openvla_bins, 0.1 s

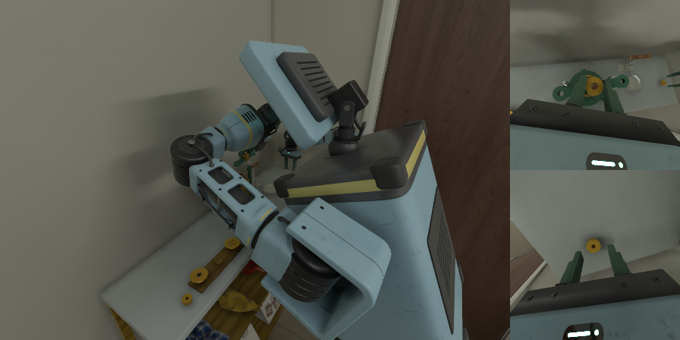R 210 -10 1368, 1 90 43, -76 -27 59, 46. L -39 -67 897, -40 48 78, 77 -28 57, 30. Base. Camera 636, -3 -90 -43

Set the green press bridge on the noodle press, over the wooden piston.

128 128 128 128 128 128 106 128 128 128 128 128 128 55 128 128 128
